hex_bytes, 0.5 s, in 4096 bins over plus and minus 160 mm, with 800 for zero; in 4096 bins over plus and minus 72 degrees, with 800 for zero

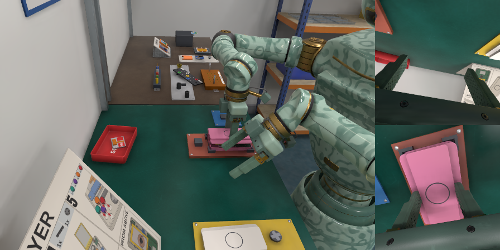R 159 478 688, 0 100 -1, 7 -1 -100, 55. L 129 435 505, -71 71 -5, 7 0 -100, 94. Base. Camera 1338, 2 56 83, 100 -4 0

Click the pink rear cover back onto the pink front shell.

80380B8328008037F194780080080080080080025D800800800
